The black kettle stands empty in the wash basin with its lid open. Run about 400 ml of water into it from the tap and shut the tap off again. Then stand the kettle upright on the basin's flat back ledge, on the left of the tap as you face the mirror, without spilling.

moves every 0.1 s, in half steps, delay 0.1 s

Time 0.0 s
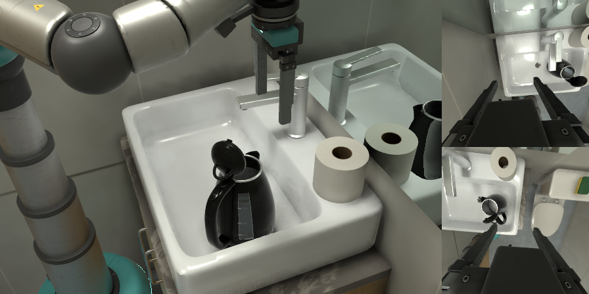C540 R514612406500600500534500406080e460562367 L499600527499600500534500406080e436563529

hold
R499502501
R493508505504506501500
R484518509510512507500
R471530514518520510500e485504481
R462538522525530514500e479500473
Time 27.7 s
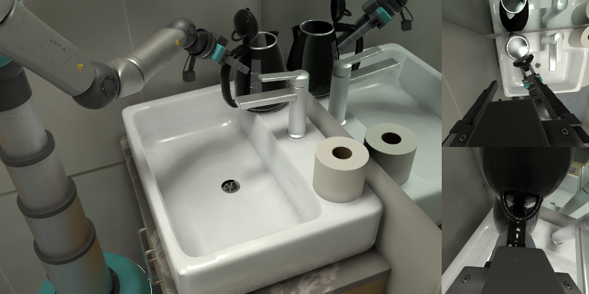C540 R504659518556569546563500423026e434613434 L499600527499600500534500406080e436563529

hold
R500494500503500497534
R501498501500500500500
hold
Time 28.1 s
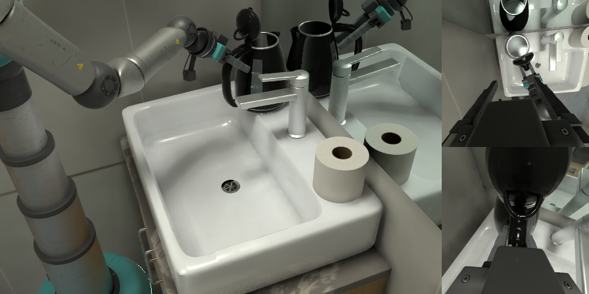C540 R505657519556568546564500423034e435613434 L499600527499600500534500406080e436563529

hold
R497504495
R494498492
R490492491
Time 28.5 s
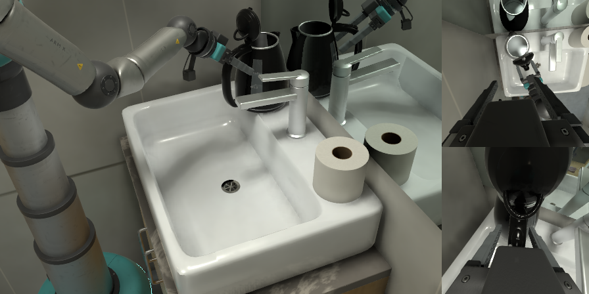C540 R504658518556569546563500423060e435613434 L499600527499600500534500406080e436563529

R482482487
R475474480
R464464471
R454458464
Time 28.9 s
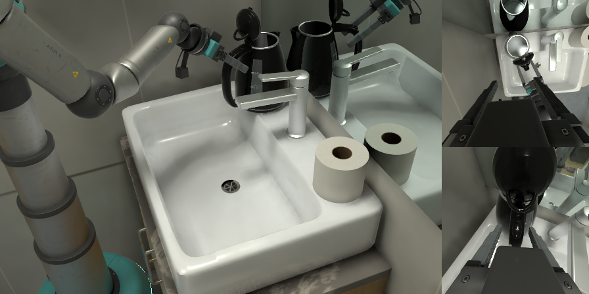C540 R500653514556569546563500423060e432616430 L499600527499600500534500406080e436563529

R451464459
R454476461
R464488471
R476494481
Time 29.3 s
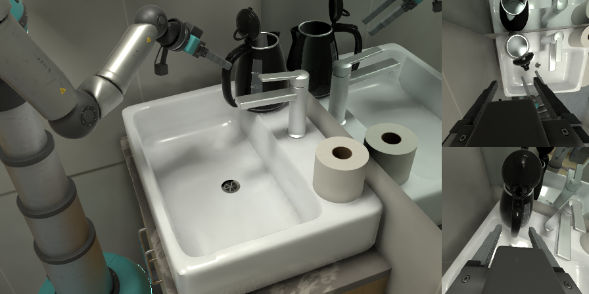C540 R489646506556569546563500423060e426620422 L498600527499600500534500406080e436563529

R488498489
hold
hold
hold
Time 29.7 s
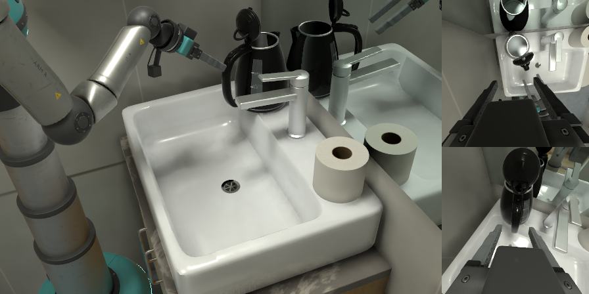C540 R487646504556569546563500423060e424621419 L499600527499600500534500406080e436563529

hold
hold
hold
hold
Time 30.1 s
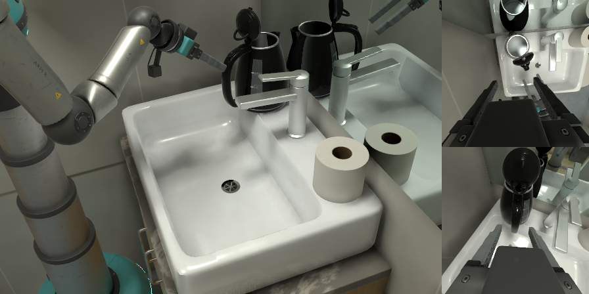C540 R487646504556569545563500423060e424621419 L499600527499600500534500406080e436563529

hold
hold
hold
hold
